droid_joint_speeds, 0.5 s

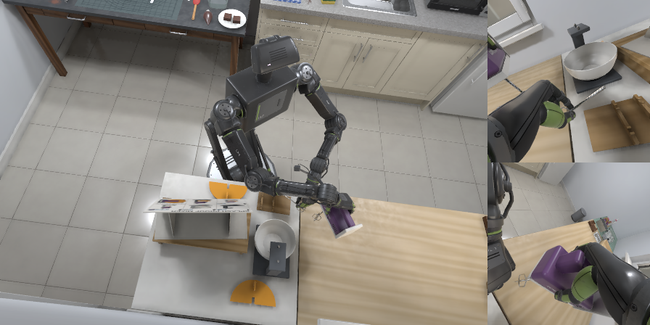R joints 71 6 -39 62 59 -83 -42, 627 -8 1051, 22 -7 -97, 25 97 -1, 69, tips 15 4 124, 21 88 126, 5 88 126, -12 89 122, -27 85 109. L joints 50 21 -67 96 42 -53 40, 492 -65 887, -6 -31 -95, -84 53 -12, 0, tips 14 -40 124, 17 -57 125, 7 -45 64, -10 -43 57, -22 -42 52. Torso joints 452. Base. Camera 698 -662 2295, -34 32 -89, 57 82 8

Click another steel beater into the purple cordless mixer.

[0.00, 0.00, 0.00, 0.00, 0.00, 0.00, 0.00, 0.43, 0.000, 0.000, 0.000, 0.000, 0.000, 0.000, 0.000, 0.000, 0.000, 0.000, 0.000, 0.000, 0.000, 0.000, 0.000, -0.16, 0.25, 0.29, -0.37, 1.21, 0.51, -0.67, 1.00, -0.003, 0.028, 0.016, -0.005, -0.028, 0.019, 0.000, 0.000, -0.003, 0.002, 0.000, -0.002, -0.001, -0.001, -0.002, 0.000, 0.000, 0.000, 0.000]
